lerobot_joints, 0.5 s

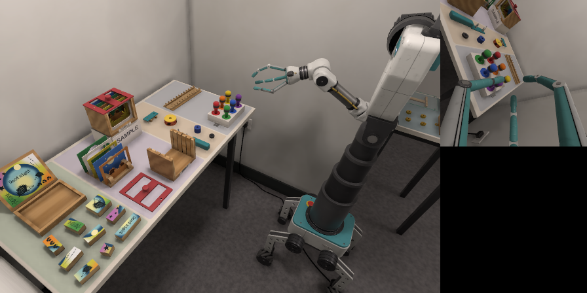R joints -14 6 -19 138 -2 -54 63, 536 -108 987, 89 28 -36, 43 -77 47, 50, tips 0 -31 200, 27 16 200, -27 16 200. Torso joints 417. Base. Camera 132 962 1595, 35 -65 -68, -86 -51 4
{"j1.pos": -13.6, "j2.pos": 5.7, "j3.pos": -18.7, "j4.pos": 137.8, "j5.pos": -2.5, "j6.pos": -53.7, "j7.pos": 62.6, "grip.pos": 29, "thumb_x.pos": 0.0, "thumb_y.pos": -31.2, "thumb_z.pos": 199.6, "index_x.pos": 27.3, "index_y.pos": 15.6, "index_z.pos": 200.0, "middle_x.pos": -27.4, "middle_y.pos": 15.7, "middle_z.pos": 199.6, "t1.pos": 416.5, "forward.pos": 0.0, "left.pos": 0.0, "turn_left.pos": 0.0}

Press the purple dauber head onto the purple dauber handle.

{"done": true}
